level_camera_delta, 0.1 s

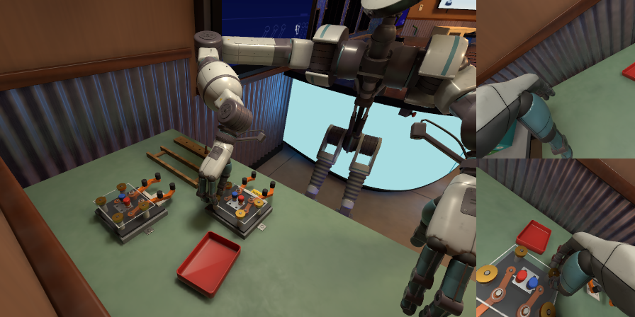R -50 517 553, -1 100 -4, -58 -4 -81, 17, tips 21 39 153, 35 77 154, 9 76 154. L 311 359 222, -1 100 0, 55 1 84, 119, tips 21 14 152, 30 -130 154, 6 -130 154. Base. Camera 600, 2 56 83, 100 -4 0

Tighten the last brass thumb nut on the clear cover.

R501501499500522501485t504534486i496484494m499484493 L500500500i500500500m500500500 B500500500
